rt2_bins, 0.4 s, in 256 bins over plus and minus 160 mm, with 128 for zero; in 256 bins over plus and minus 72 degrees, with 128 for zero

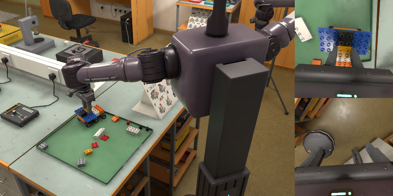R 388 -475 302, 0 0 -100, 0 -100 0, 110. L 507 437 81, 1 0 -100, 91 42 1, 30. Base. Camera -724 498 970, 78 -25 -57, -32 -95 -3

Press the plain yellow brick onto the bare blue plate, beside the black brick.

0 128 128 128 128 128 128 0 127 128 123 128 128 128 255 128 128 128
